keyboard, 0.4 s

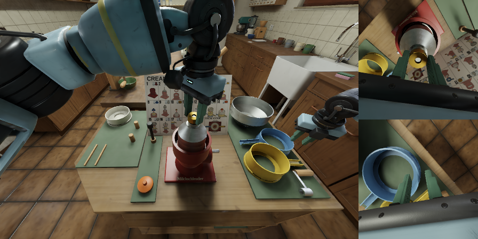R 502 397 315, 10 98 15, 86 -1 -50, 28. L 41 216 257, -1 100 0, -63 0 78, 35. Base. Head 0 42. Camera 1288, 0 67 74, 100 0 0

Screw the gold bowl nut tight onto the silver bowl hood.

L> z15
